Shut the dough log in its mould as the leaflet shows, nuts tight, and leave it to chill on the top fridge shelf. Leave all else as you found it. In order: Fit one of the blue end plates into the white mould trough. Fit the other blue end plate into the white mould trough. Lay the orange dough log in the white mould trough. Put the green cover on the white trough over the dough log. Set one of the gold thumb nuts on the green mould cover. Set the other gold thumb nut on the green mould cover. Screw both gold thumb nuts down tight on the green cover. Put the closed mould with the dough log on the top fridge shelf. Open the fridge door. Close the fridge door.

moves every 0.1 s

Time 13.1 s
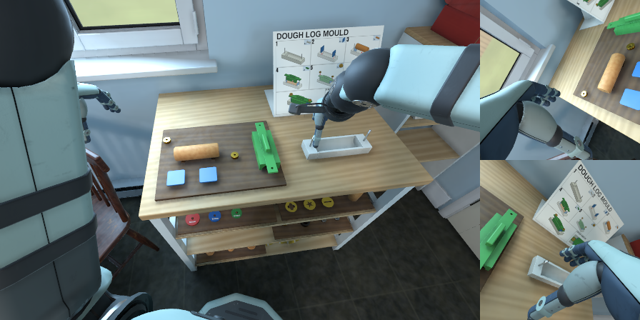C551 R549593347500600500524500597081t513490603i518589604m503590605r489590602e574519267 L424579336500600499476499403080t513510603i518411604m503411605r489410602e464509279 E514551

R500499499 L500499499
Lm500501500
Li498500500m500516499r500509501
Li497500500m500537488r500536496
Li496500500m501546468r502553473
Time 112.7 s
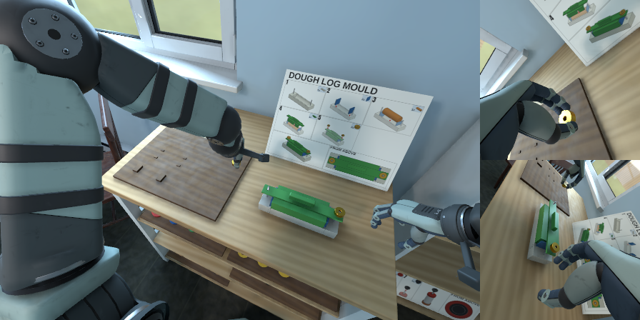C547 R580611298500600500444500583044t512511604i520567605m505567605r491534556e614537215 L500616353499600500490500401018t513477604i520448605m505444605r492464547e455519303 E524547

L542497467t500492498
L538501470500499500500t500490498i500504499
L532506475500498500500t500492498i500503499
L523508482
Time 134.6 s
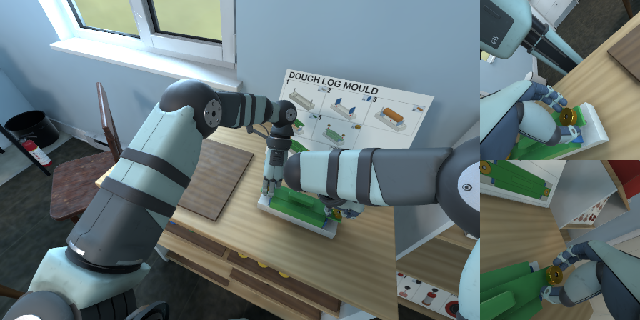C547 R564624318501600500599499515034t512516604i520563605m505564605r492535552e552533271 L519624339500600500507500600034t513484605i519437606m505437606r492466553e481546316 E524547

R500499498500447501500m500498500r500499504e532477479 L500499499500446500500r500500503
R501499498500445501500 L500499499500445499500r500500502
R501499499501446501500 L500499499500445499500e456481500
R501498499501447500500 L500498499500447500500
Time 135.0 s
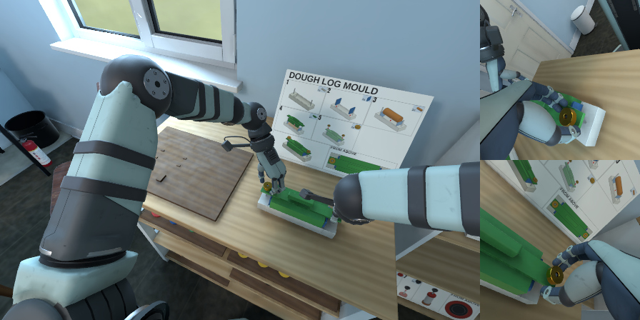C547 R564624318500600499558500582033t512516604i520562605m505562605r492534555e568524261 L519624339500600499432500573033t513484605i519438606m505437606r492466555e464538317 E524547

R501499499501448500500e549497473 L500499499500448500500
R501499499500449500500e535497474 L500499499500448499500
R501498500500449500500e531502479 L500499500501448499500
R501498500500448500500 L500499500501448499500
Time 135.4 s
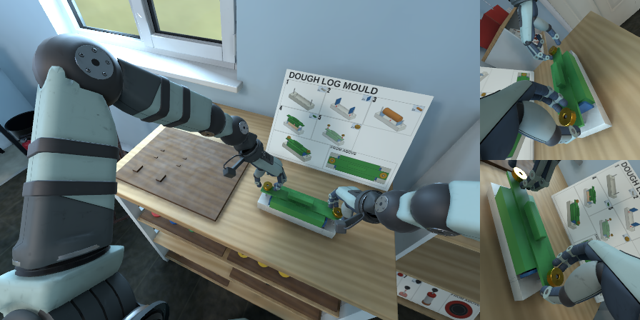C547 R564624318501600500485501599033t512516604i520562605m505562605r492534555e584522251 L519624339500600499400500504033t513484605i519438606m505437606r492466555e450531313 E524547

R502499500500446501500 L500499500500447500500
R503500500500446501500 L501499500500446500500
R503500500500446500500 L501499500501446499500
R501500499500448500500 L500499499501448499500e535490489
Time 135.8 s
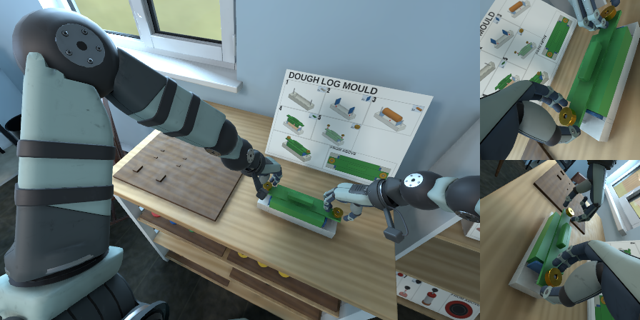C547 R564624318501600500419501559033t512516604i520562605m505562605r492534555e593530251 L519624339500600499427500432033t513484605i519438606m505437606r492466555e454523307 E524547

R500500499500450500500 L500499499500450500500e541497492
R500500499500450500500 L501499499500450500500
R499500499500448500500 L501499499500448500500
R500500498499448500500 L501500499500446500500
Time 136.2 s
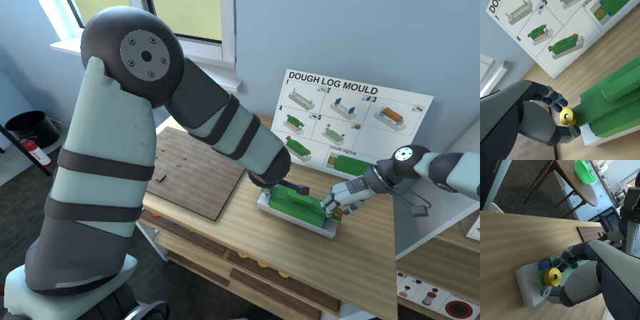C547 R564624318500600501400500496033t512516604i520562605m505562605r492534555e589537261 L519624339500600499484499401033t513484605i519438606m505437606r492466555e474522301 E524547

R500500498499447500500 L501500499500445500500
R499500499500446500500 L500500499500444500500
R498500499500446499500 L499500498500444500500
R498499499500448499500 L499500498500447500500
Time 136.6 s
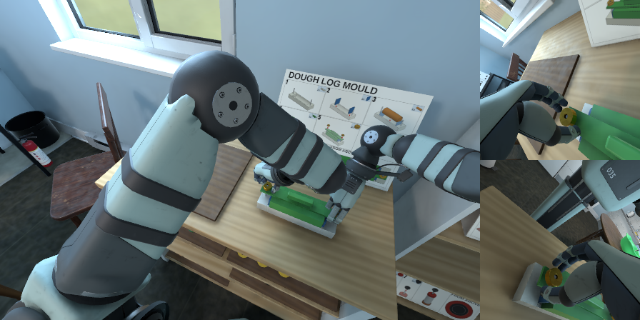C547 R564624318500600501440501420033t512516604i520562605m505562605r492534555e577546273 L519624339500600499568500427033t513484605i519438606m505437606r492466555e493529297 E524547

R498499499499457499500 L500500498500456499500
R499500498499469500500 L500500498500468499500e521521497
R499499498500483500500 L500500498500483500500
hold
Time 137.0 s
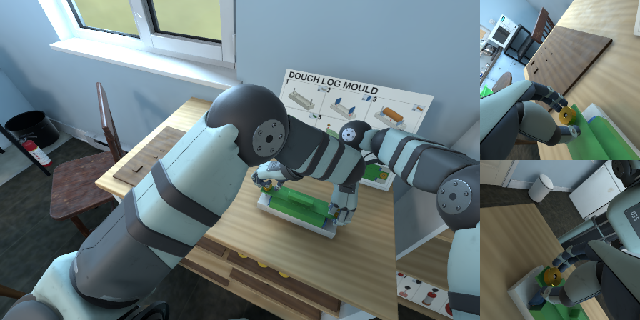C547 R564624318500600500475500403033t512516604i520562605m505562605r492534555e568550277 L519624339501600500591499459033t513484605i519438606m505437606r492466555e502537295 E524547

hold
hold
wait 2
L498500500
hold
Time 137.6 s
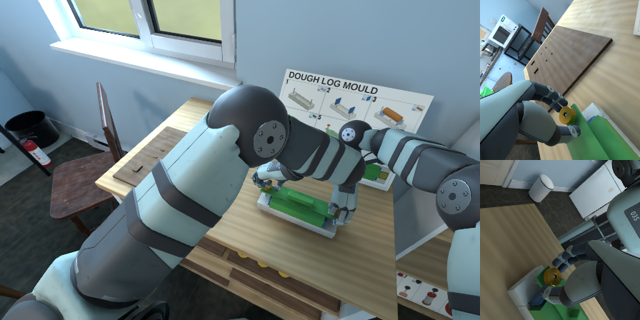C547 R564624318500600500475500403033t512516604i520562605m505562605r492534555e567550278 L519624339500600500591500459033t513484605i519438606m505437606r492466555e502538296 E524547

hold
hold
R499500499t500503500i500497500m500497500 L499499500t500496500i501505500m501504500
R498500500t500505500i500495500m500496500 L498499500t500494500i501506500m501506500
Rm500496500 L498499500i500507500m500506500
